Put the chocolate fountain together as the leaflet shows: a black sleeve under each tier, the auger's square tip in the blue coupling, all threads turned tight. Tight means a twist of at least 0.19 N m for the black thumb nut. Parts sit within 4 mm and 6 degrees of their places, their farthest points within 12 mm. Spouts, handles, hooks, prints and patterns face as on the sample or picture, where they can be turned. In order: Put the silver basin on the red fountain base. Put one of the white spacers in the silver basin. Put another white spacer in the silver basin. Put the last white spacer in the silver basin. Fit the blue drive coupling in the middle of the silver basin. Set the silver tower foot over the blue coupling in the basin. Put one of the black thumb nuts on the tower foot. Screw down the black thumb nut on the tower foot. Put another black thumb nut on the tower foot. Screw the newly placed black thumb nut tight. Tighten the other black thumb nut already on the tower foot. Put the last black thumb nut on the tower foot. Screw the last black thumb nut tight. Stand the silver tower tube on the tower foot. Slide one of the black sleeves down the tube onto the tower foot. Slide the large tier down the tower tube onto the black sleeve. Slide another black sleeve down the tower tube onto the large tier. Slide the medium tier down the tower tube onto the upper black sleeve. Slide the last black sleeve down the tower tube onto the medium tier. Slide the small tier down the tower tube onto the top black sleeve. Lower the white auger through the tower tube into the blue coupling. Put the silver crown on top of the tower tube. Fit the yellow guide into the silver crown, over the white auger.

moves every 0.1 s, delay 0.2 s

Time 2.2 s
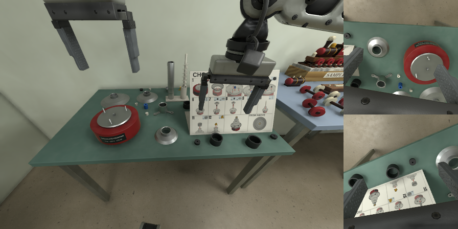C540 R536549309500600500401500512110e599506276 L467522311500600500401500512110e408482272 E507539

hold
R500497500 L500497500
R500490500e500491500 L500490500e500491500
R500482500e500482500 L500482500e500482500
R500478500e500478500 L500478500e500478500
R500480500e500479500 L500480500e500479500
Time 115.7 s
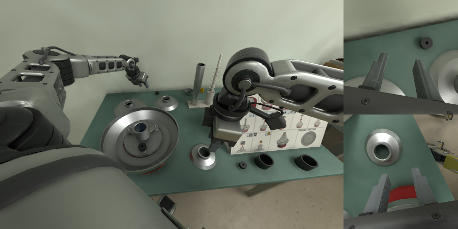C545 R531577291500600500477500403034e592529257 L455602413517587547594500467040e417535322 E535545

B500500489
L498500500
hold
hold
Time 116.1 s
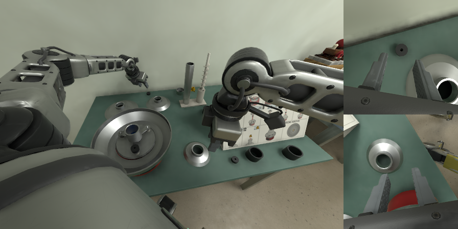C545 R531577292500600500477500403034e593529256 L455602413517587547594500467040e418535324 E535545

hold
L504506503
L508513506500501500500
L508518507
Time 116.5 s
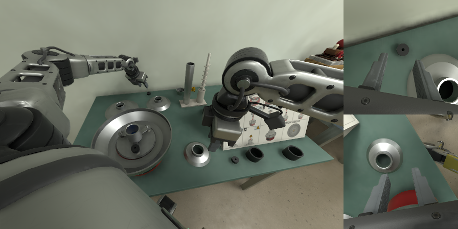C545 R531577292500600500477500403034e593528256 L455602413517587547594500467040e418535324 E535545

L505518507
L503512504
hold
hold
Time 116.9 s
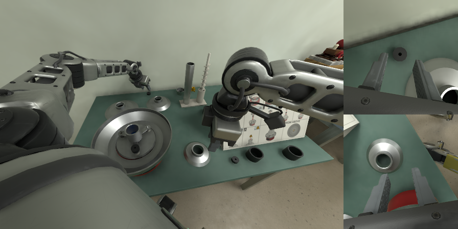C545 R531577292500600500477500403034e593528256 L458609416517587547594500466040e424538326 E535545

hold
hold
L500507504
L501515507
L503521508
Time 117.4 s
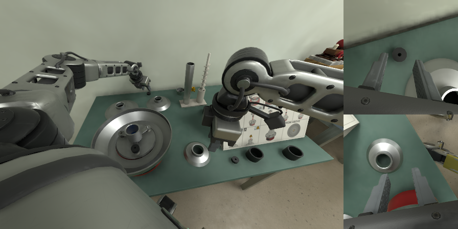C545 R531577292500600500477500403034e593528256 L458610417517587547594500466040e424538327 E535545

L503521508
L503518508
L502515506
L501508503
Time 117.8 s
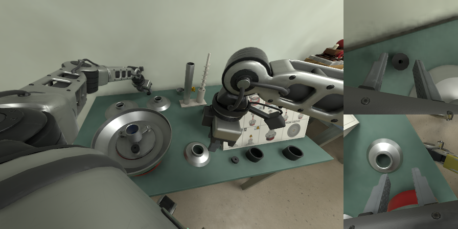C545 R531577292500600500477500403034e593528256 L459618420517587547594500466040e431544329 E535545

L500503501
hold
hold
L500500500500500501460
hold
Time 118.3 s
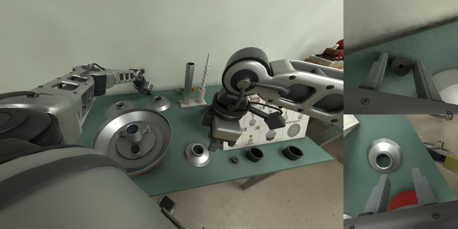C545 R531577292500600500477500403034e593528256 L459621421517587547594500466040e436547330 E535545

hold
hold
L500498500
L500489500
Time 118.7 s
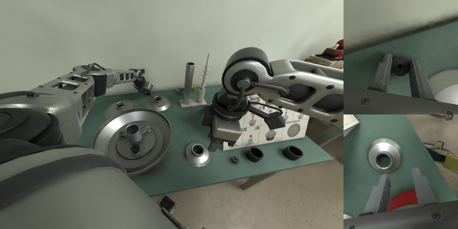C545 R531577292500600500477500403034e593528256 L459621421517587547594500466027e436547330 E535545

L500479499500501500500
L503472494500503499500
L506469487500506499500
L510472477500511500500
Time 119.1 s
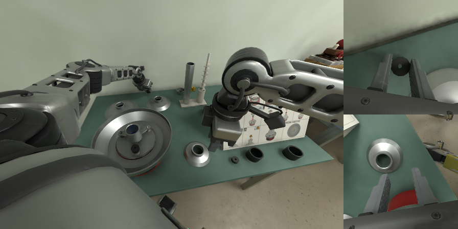C545 R531577292500600500477500403034e593528256 L459615421517587547594501465027e433544330 E535545

L515477467500516500500
L520479457499520500500
L523478451499523500500
L524478449500524500500
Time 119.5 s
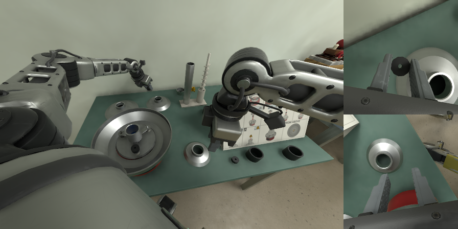C545 R531577292500600500477500403034e593529256 L464604410525587543586500449027e421537325 E535545

L524478448499525499500
L524477448499525499500
L523477447499525500500
L523477447500525500500
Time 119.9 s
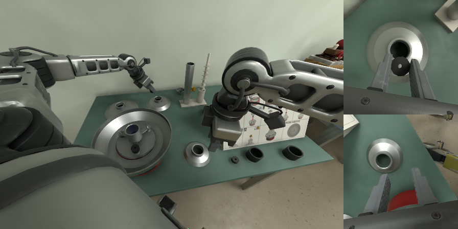C545 R531577292500600500477500403034e593529256 L474594388539587532563500422027e409533317 E535545

L523477448499524500500
L521480453499522500500
L518482459499520500500
L513487469499515499500
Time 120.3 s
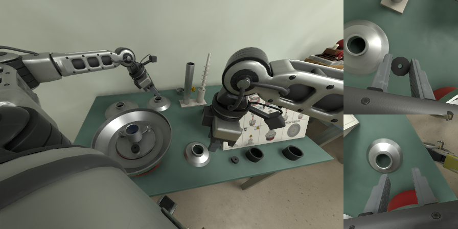C545 R531577292500600500477500403034e593529256 L484585366547587516532501405027e403532311 E535545

L509491480499510499500
L505496490
hold
L500500500500500500500
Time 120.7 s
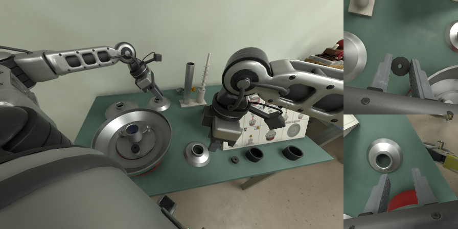C545 R531577292500600500477500403034e593528256 L489580354550587506513500401027e402532310 E535545

hold
L500500500 B500500501
B500500508
B500500521
L499500500 B500500536
R499500500 B500500549
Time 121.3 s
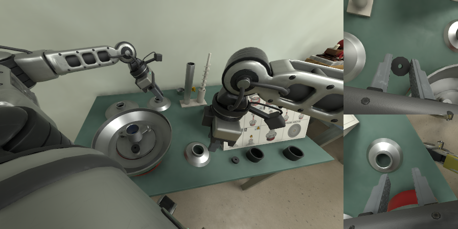C545 R531577292500600500477500403034e593528256 L489580354550587506513500401027e402532310 E535545

L499500500 B500500559
L499500500 B500500567
B500500572
R499500500 B500500573
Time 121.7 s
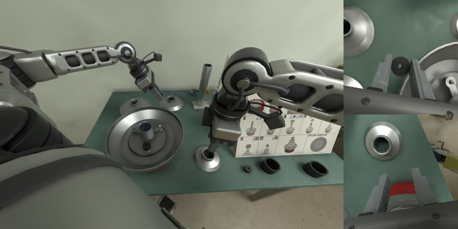C545 R530577292500600500477500403034e593528256 L489580354550587506513500401027e402532310 E535545

B500500571
B500500566
B500500558
B500500547
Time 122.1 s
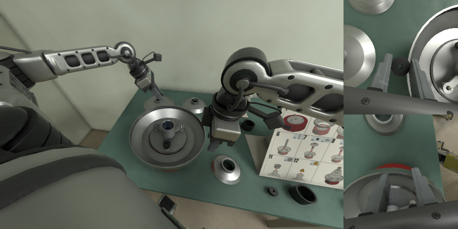C545 R530577292500600500477500403034e593528256 L489580354550587506513500401027e402532310 E535545

R501500500 B500500533
L501500500 B500500519
hold
R501500500 L502500500
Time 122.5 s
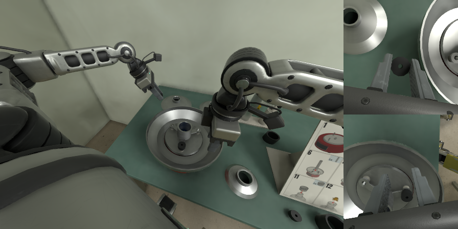C545 R530577292500600500477500403034e593528256 L489580354550586506513500401027e402532310 E535545

L501500500
hold
hold
L503500493500503500500
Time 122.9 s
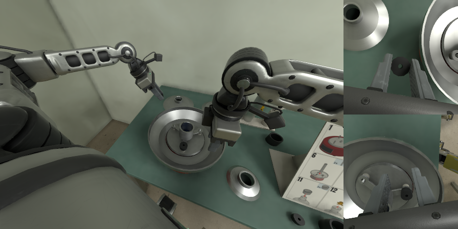C545 R531577292500600500477500403034e593528256 L489580354550587506513500401027e402532310 E535545

L507501484500507500500
L511501473500512500500
L515502464500517500500
L517502457500520500500
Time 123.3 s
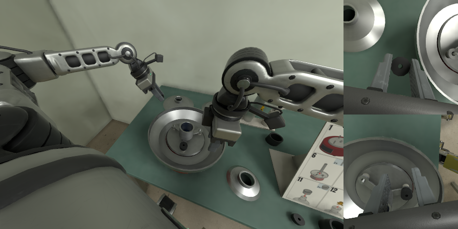C545 R531577292500600500477500403034e593528256 L491580350550587504508500400027e402532310 E535545

L518503455500521500500
L515504460499518500500
L512507469499514500500
L507511482500508500500
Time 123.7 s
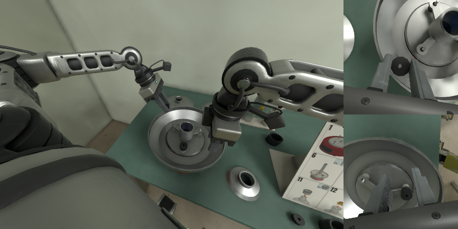C545 R531577292500600500477500403034e593528256 L497581333549587491481500402027e403532312 E535545

L504513491500504500500
L501509497
hold
hold
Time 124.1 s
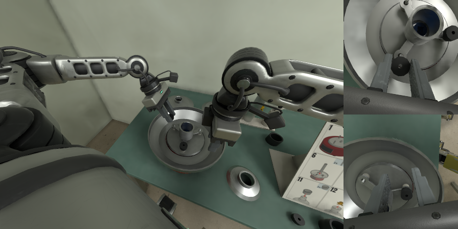C545 R531577292500600500477500403034e593528256 L501585324547587483467500406027e406533314 E535545

hold
L506502498
L512505496
L511508495
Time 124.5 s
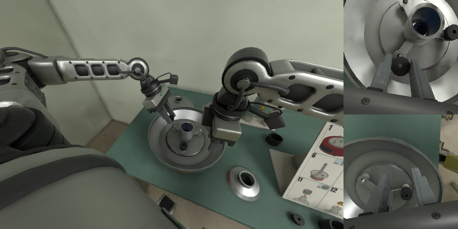C545 R531577292500600500477500403034e593528256 L501586324547587483467500406027e406533314 E535545

L506510497
L503511499
L501510500
L500506500
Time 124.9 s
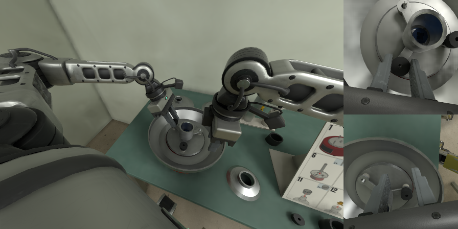C545 R531577292500600500477500403034e593528256 L505590322547587483467500406027e409534317 E535545

L500502501
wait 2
L500502501500500500510
L500502501500500500504
hold
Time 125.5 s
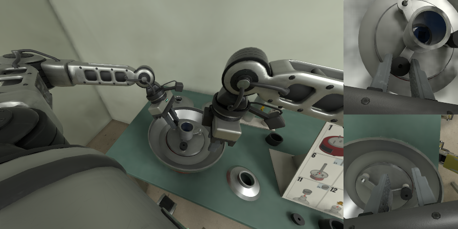C545 R531577292500600500477500403034e593529256 L505591322547587483467500406027e409535317 E535545

hold
L497495500
L493486502
L491481504500497500500
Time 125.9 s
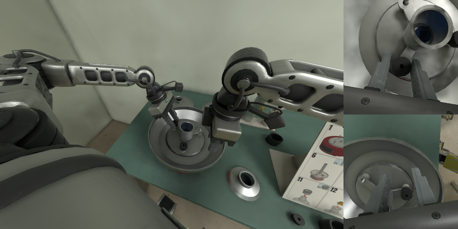C545 R531577292500600500477500403034e593528256 L505592323547587483467500406031e409535317 E535545

L492482505501493501500
L494487504501486503500
L498491503501478504500
L501494503500469506500
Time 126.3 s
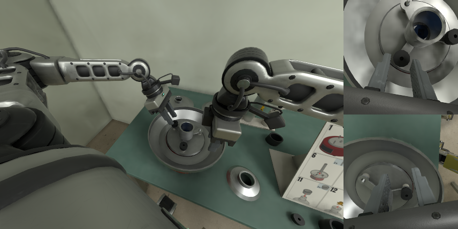C545 R531577292500600500477500403034e593528256 L502585324547587486472500404031e406533314 E535545

L502494503499461507500
Re500500499 L501495503498455508500e517494514
L500496503497452508500e524492519
L500498502496451507500
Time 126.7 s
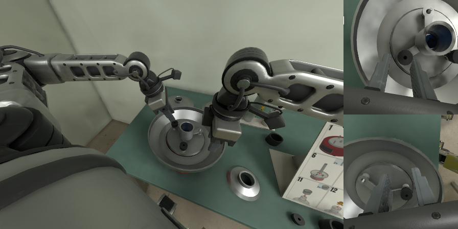C545 R531577292500600500477500403034e593528256 L502582325542591505514499401031e407532315 E535545

L499500500494450507500
L499500499493449506500
L500500499492448504500
L500501497491448502500e526497512
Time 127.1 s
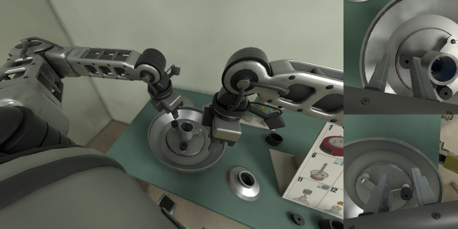C545 R531577292500600500477500403034e593529256 L502581326520595523576499435031e419530324 E535545

L501501496490449501500
L502501496490449500500
L503501496491450498500e508500503
L503500496492453496500e502498500
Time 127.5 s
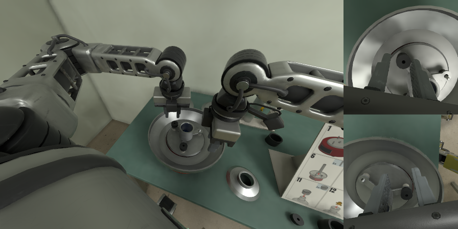C545 R531578292500600500477500403034e593529256 L502582325500599517600499505031e431530330 E535545

L503499497494459496500
L503501498496466496500
L502504499497476497500
L501508499498485498500
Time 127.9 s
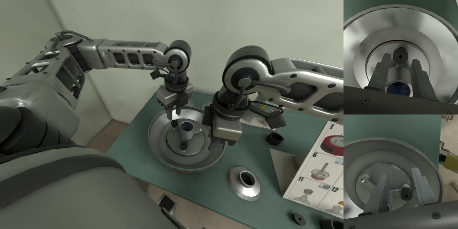C545 R531576292500600500477500403034e593528256 L503580323497600504574500567031e433528330 E535545

L501514499499492499500
L500515500
L500509500
hold
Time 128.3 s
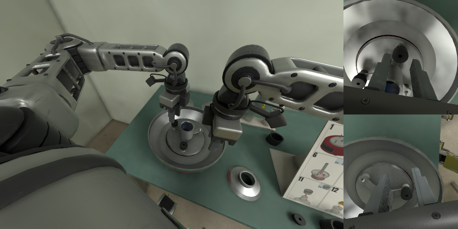C545 R531576292500600500477500403034e593528256 L504584323500600500554500584031e432530330 E535545

hold
L501506499500502500500
L501511499500504500500
L501513499500504499500
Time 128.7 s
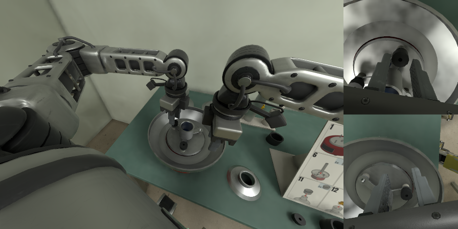C545 R531576292500600500477500403034e593528256 L504586323500600500554500584031e432531330 E535545

L501511499500504499500
L500507499
hold
hold
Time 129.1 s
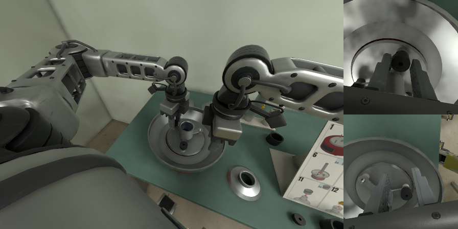C545 R531576292500600500477500403034e593528256 L504591323501600500559500581031e432533330 E535545

hold
L500500500500500500469
hold
hold
hold
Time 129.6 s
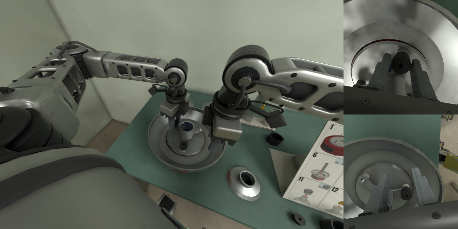C545 R531576292500600500477500403034e593528256 L504592322501600500559500581029e432533330 E535545

L500500500500513500500
L500500500500536500500
L500500500500552500500e501498500
L500500500501557500500
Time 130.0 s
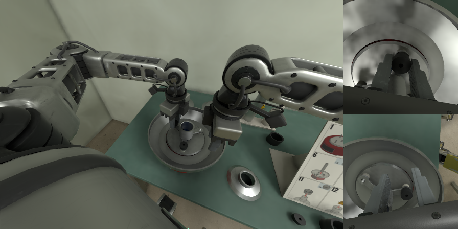C545 R531576292500600500477500403034e593528256 L504592322500600500565500576027e432533330 E535545

L501500501501558500500
L501500501500558500500
L501500501500558500500e501496501
L502500501501559500500
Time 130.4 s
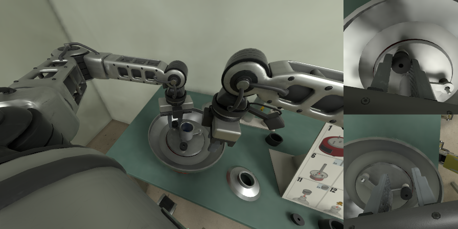C545 R531577292500600500477500403034e593529256 L504593322500600500600500506027e432534330 E535545

L502500501500559499500
L502500501500559499500
L503500500501558499500
L503500500500558499500e501496501
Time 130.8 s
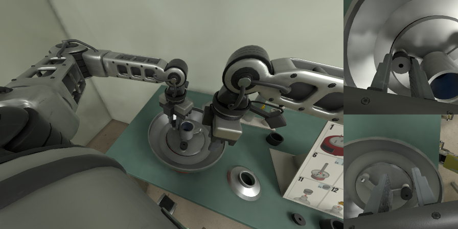C545 R531576292500600500477500403034e593528256 L504592322500600500570500428027e432532330 E535545

L503500500500559499500
L503500499500559499500
L503500499500559499500
L503500499500559499500
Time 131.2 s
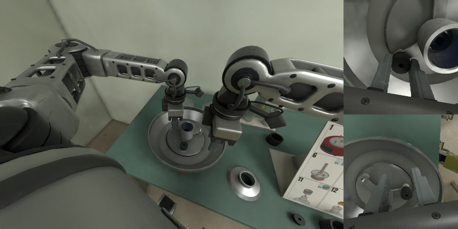C545 R531576292500600500477500403034e593528256 L503592323500600500491500400027e432532330 E535545

L503500498500559499500
L503500498500558499500e502496501
L503500498500558500500
L502500497499559500500
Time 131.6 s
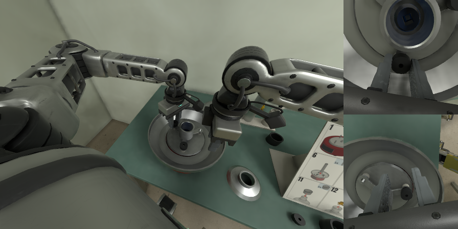C545 R531576292500600500477500403034e593528256 L504592323500600501419500442027e432532330 E535545

L502499497499559500500
L502499497499559500500
L501499497499559500500
L501499497500559500500e501497501
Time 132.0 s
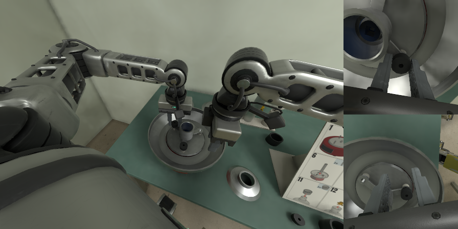C545 R531577292500600500477500403034e593529256 L504593323500600501403500524027e432532330 E535545

L501499498500559500500
L500499498500558500500
L500499498500545500500
L500499499500523500500
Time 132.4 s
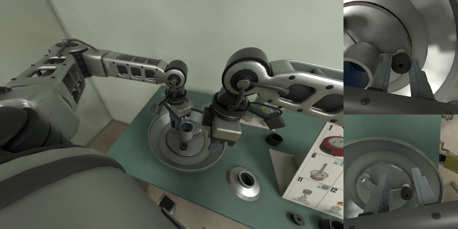C545 R531577292500600500477500403034e593529256 L504593323501600500455500589027e432532330 E535545

L500499499
hold
hold
L500499499500500500510
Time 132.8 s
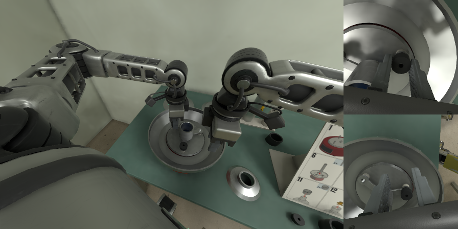C545 R531577292500600500477500403034e593529256 L504593323501600500495500600027e432532330 E535545

L500499499500500500505
hold
hold
L500500500500487500500
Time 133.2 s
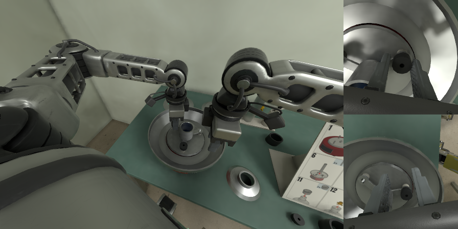C545 R531577292500600500477500403034e593529256 L504593323501600500495500600032e432532330 E535545

L500500500500463500500
L500500500500446500500e501499501
L500500500499441500500
L501500500499440500500
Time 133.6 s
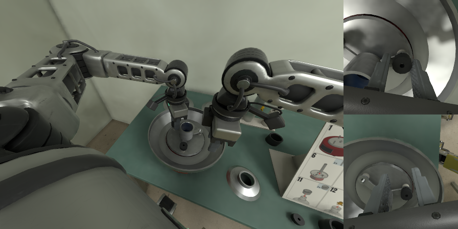C545 R531577292500600500477500403034e593529256 L504593323501600500461500592032e432532330 E535545

L500501500499440500500e500499501
L500500499500440500500
L500500499500440500500
L500500500500440500500
